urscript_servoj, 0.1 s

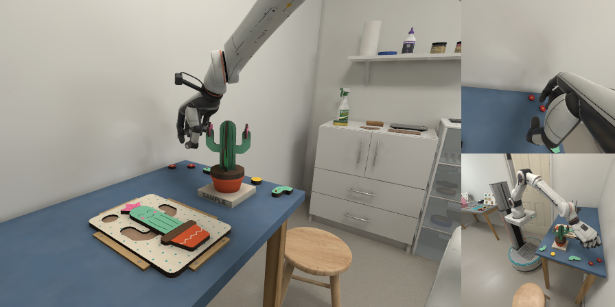R joints 9 43 78 9 21 -7, 853 -68 107, 9 17 -98, 96 -27 4, 25, tips 24 34 155, 24 99 156, 9 62 105, -14 57 94, -30 55 85. Torso joints 516. Base. Camera 178 367 319, 70 -66 -28, -68 -73 2
servoj([0.1514, 0.7567, 1.3662, 0.1510, 0.3657, -0.1171])
rq_move(207)
set_thumb([0.024, 0.034, 0.155])
set_index([0.024, 0.099, 0.156])
set_middle([0.009, 0.062, 0.105])
set_ring([-0.014, 0.057, 0.094])
set_little([-0.030, 0.055, 0.085])
set_torso([0.516])
set_base([0.000, 0.000, 0.0000])

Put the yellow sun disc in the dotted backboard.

servoj([0.2293, 0.7579, 1.3599, 0.3918, 0.4330, -0.5521])
set_thumb([0.024, 0.033, 0.155])
set_middle([0.009, 0.062, 0.106])
set_base([0.000, 0.000, 0.0001])
